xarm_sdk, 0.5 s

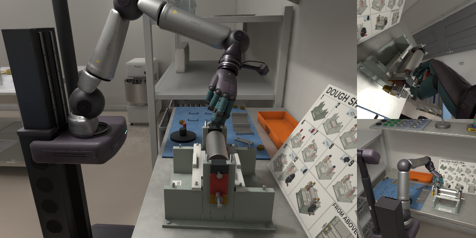R 488 -137 181, -39 -2 -92, 5 -100 0, 29, tips 15 25 124, 24 69 125, 6 69 125, -10 40 66, -21 39 60. Base. Camera 450 -843 439, -9 94 -34, 100 8 -2
arm.set_servo_cartesian([488.0, -137.2, 181.4, 179.8, 23.2, 2.8])
arm.set_gripper_position(257)
arm.move_thumb(14.6, 24.9, 124.0)
arm.move_index(24.0, 69.2, 124.8)
arm.move_middle(6.2, 68.6, 124.8)
arm.move_ring(-9.7, 40.3, 66.0)
arm.move_little(-21.0, 38.6, 59.6)
base.move(0.0, 0.0, 0.0)

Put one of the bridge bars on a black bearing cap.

arm.set_servo_cartesian([522.4, -74.6, 195.5, 179.7, 16.6, -10.0])
arm.set_gripper_position(259)
arm.move_thumb(14.7, 25.3, 124.0)
arm.move_index(24.0, 69.3, 124.8)
arm.move_middle(6.2, 68.6, 124.7)
arm.move_ring(-9.8, 40.3, 66.2)
arm.move_little(-21.1, 39.1, 59.0)
base.move(-0.1, -0.1, 0.0)
